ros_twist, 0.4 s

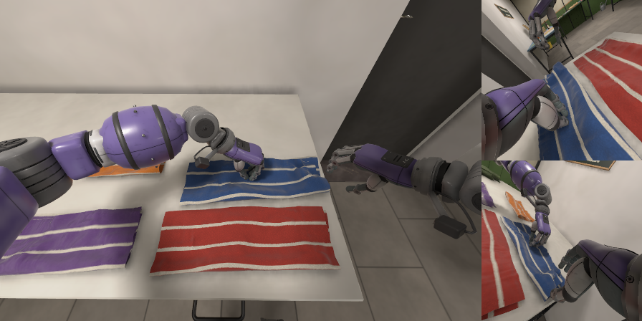R 408 -240 907, 24 20 -95, 73 61 31, 45, tips 15 17 125, 21 77 126, 4 77 126, -12 77 122. L 472 -24 820, -1 -4 -100, -7 100 -4, 0, tips 15 -39 125, 21 -54 125, 4 -55 125, -13 -54 122. Base. Head 0 52. Camera 170 0 1280, 62 0 -79, 0 -100 0

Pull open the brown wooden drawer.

right_twist: {linear: {x: 0.000, y: 0.000, z: 0.000}, angular: {x: 0.00, y: 0.00, z: 0.00}}
right_gripper: {position: 0.045}
right_thumb: {thumb_x: 0.000, thumb_y: 0.000, thumb_z: 0.000}
right_index: {index_x: 0.000, index_y: 0.000, index_z: 0.000}
right_middle: {middle_x: 0.000, middle_y: 0.000, middle_z: 0.000}
right_ring: {ring_x: 0.000, ring_y: 0.000, ring_z: 0.000}
left_twist: {linear: {x: 0.000, y: -0.004, z: 0.039}, angular: {x: 0.05, y: 0.02, z: 0.00}}
left_gripper: {position: 0.012}
left_thumb: {thumb_x: 0.000, thumb_y: 0.009, thumb_z: 0.000}
left_index: {index_x: 0.000, index_y: -0.015, index_z: 0.000}
left_middle: {middle_x: 0.000, middle_y: -0.017, middle_z: 0.000}
left_ring: {ring_x: 0.000, ring_y: -0.017, ring_z: 0.000}
cmd_vel: {linear: {x: 0.000, y: 0.000}, angular: {z: 0.000}}
head: {pan: 0.00, tilt: 0.00}
